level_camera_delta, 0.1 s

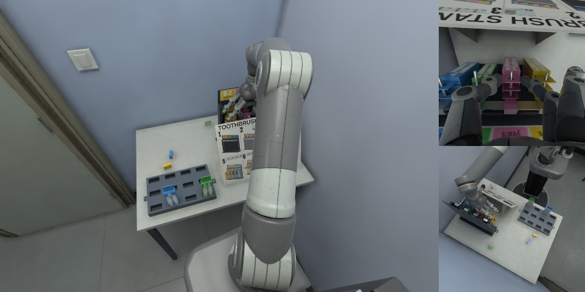R 141 597 740, -3 100 -2, -96 -3 -27, 35, tips 0 -31 176, 30 114 166, 0 27 178, -30 116 164. Base. Head -23 49. Camera 819, 0 75 66, 100 0 0

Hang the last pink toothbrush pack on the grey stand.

R500500500500500500502t500498500i500501500m500502500r500500500 E501500
